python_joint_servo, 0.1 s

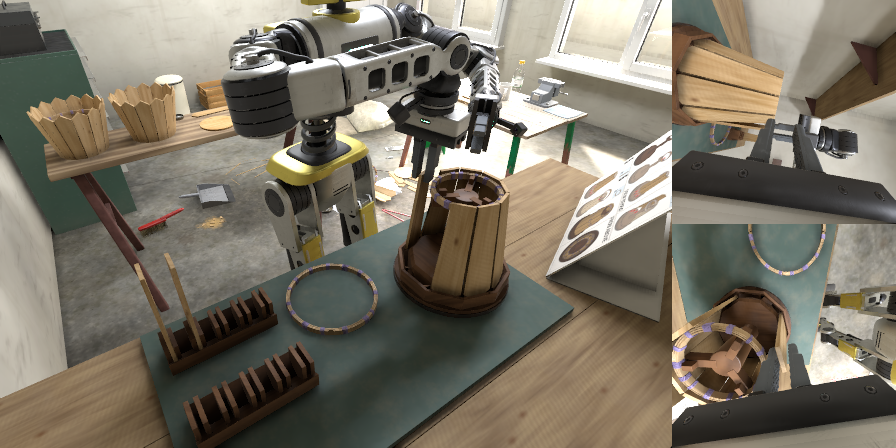R joints 97 39 -87 115 -80 94 161, 372 -121 217, -4 0 -100, -99 -9 4, 14. L joints 41 61 -67 127 7 5 -37, 393 37 233, 40 -92 0, 0 0 100, 26. Torso joints 469. Base. Camera 702 -682 568, -57 57 -59, 72 70 -1
right.servo_j([1.688, 0.684, -1.525, 2.006, -1.403, 1.648, 2.809])
right.gripper.move(0.014)
left.servo_j([0.723, 1.067, -1.165, 2.224, 0.117, 0.091, -0.639])
left.gripper.move(0.026)
torso.move(0.469)
base.move(0.000, 0.000, 0.000)

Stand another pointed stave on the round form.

right.servo_j([1.698, 0.680, -1.517, 1.999, -1.390, 1.658, 2.807])
